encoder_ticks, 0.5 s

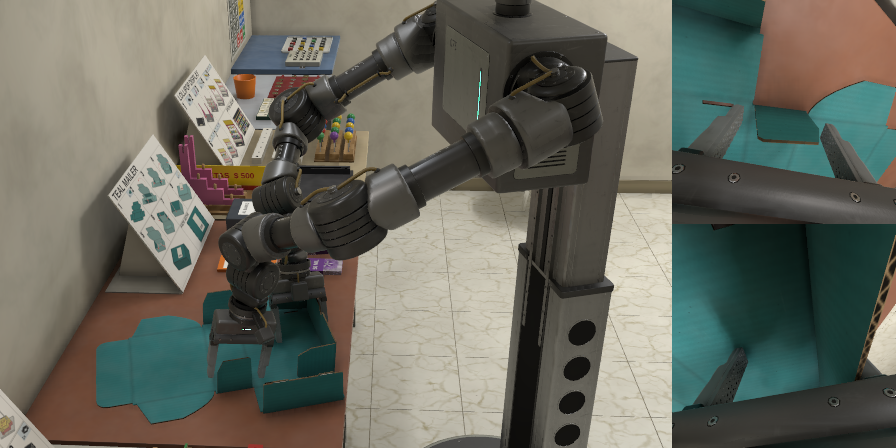R joints 60 16 -102 82 -47 -15 56, 445 -35 17, -1 34 -94, -100 -3 0, 86. L joints 68 7 -104 59 -57 -20 53, 594 100 48, 21 0 -98, 98 3 21, 86. Torso joints 869. Camera 680 1389 1006, -19 -87 -45, -98 22 -1
2727,2232,884,2984,1517,1876,2680,86,2826,2126,864,2722,1395,1824,2646,86,869

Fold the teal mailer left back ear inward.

2722,2219,881,2943,1509,1912,2668,86,2822,2132,866,2743,1391,1814,2656,86,868
